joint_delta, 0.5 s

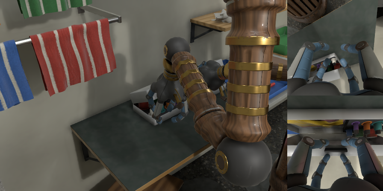R joints -23 -28 -6 115 -43 -39 4, 524 -107 925, 86 0 -51, 36 70 61, 61, tips 0 -41 179, 41 0 179, 0 40 179, -40 0 179. L joints -37 -27 17 134 3 -97 -46, 387 191 939, 21 0 -98, -34 94 -7, 59, tips 0 40 179, 40 0 179, 0 -39 179, -40 0 178. Torso joints 568. Base. Camera -262 750 1541, 70 -50 -52, -60 -80 -5

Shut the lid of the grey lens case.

R538492472476375565591525t500489500i511500500m500514500r484500500 L500500500500500500500501t500501500i500500500m500500500r500500500 B500500500
